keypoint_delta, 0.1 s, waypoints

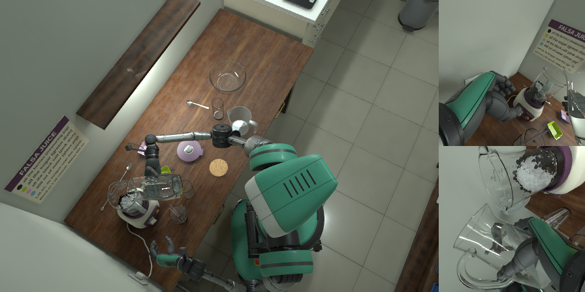R -337 1447 393, 39 -43 -81, -30 78 -55, 96, tips 13 -16 121, 21 100 124, 3 103 125, -12 105 122, -29 106 101. L -302 1491 170, -33 54 77, 92 0 40, 38, tips 15 -20 124, 21 -73 126, 4 -74 126, -13 -74 122, -28 -76 110. Base. Camera 1794, -4 93 37, 100 4 0

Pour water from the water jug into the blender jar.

R507494500478497493499490505t505556500i499454497m503466497r500484503l501499501 L502499500502501501494501497t500500500r500500500l500500500 B500500500
